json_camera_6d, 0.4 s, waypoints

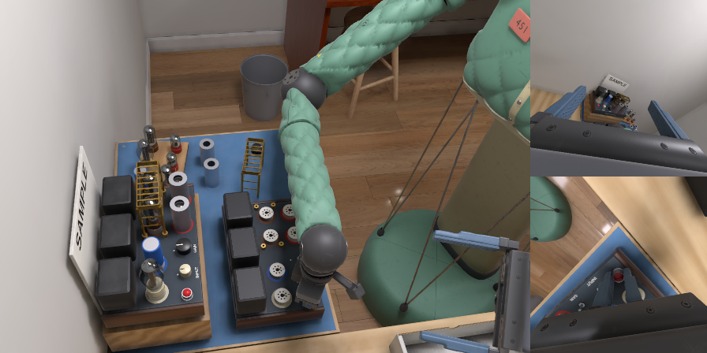R 96 260 1068, -4 62 78, -37 72 -59, 19. L 208 132 601, -96 -16 22, 21 -95 25, 110. Base. Camera 1061, 4 -62 -78
{"right": {"position": [0.096, 0.260, 1.068], "rotation": [0.930, 0.312, -0.195, -0.365, 0.719, -0.591], "gripper": 0.019}, "left": {"position": [0.208, 0.132, 0.601], "rotation": [-0.170, -0.285, -0.943, 0.214, -0.945, 0.247], "gripper": 0.110}, "base": [0.000, 0.000, 0.000]}

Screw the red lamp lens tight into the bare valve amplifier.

{"right": {"position": [0.097, 0.260, 1.067], "rotation": [0.614, 0.629, -0.477, -0.788, 0.463, -0.405], "gripper": 0.029}, "left": {"position": [0.208, 0.132, 0.601], "rotation": [-0.171, -0.286, -0.943, 0.213, -0.945, 0.248], "gripper": 0.110}, "base": [0.000, 0.000, 0.000]}
